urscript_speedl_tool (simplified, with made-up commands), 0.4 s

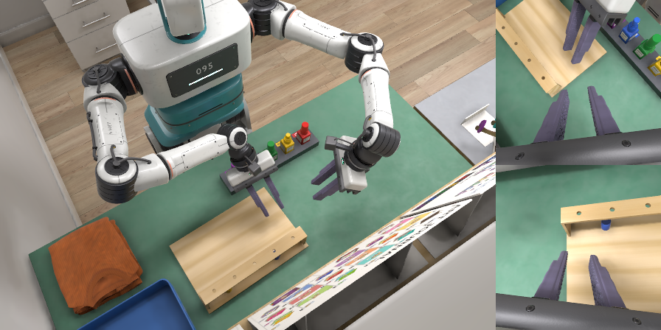R 37 1083 442, 40 82 -41, -88 23 -41, 36. L 154 981 451, -41 91 -1, -3 0 100, 33. Base. Camera 1178, -3 88 47, 100 3 0

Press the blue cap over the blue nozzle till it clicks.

right: speedl(in_tool([0.092, 0.119, 0.097, -0.15, 0.53, -0.59]), a=5)
right: rq_move(182)
left: speedl(in_tool([0.000, 0.000, 0.000, 0.00, 0.00, 0.00]), a=5)
left: rq_move(190)
set_base([0.000, 0.000, 0.000])
